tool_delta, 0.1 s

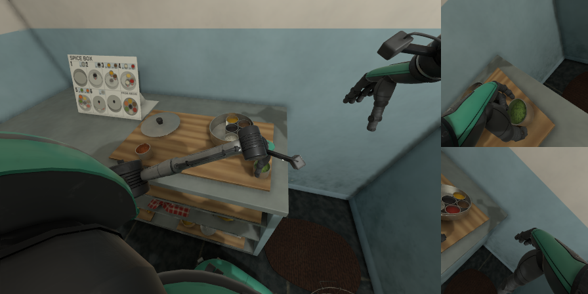R 341 250 342, 0 100 0, 10 0 100, 96, tips 15 -12 123, 21 106 124, 4 106 125, -13 107 122, -28 104 102. L 122 450 328, 0 100 0, -51 0 -86, 45, tips 15 -6 124, 15 -88 125, 6 -43 75, -10 -40 66, -21 -39 60. Base. Camera 505, -4 73 68, 100 5 0

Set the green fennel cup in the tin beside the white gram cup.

R500500500 L500500502500500500501t500500500i500500500m500500499r500500500l500499499
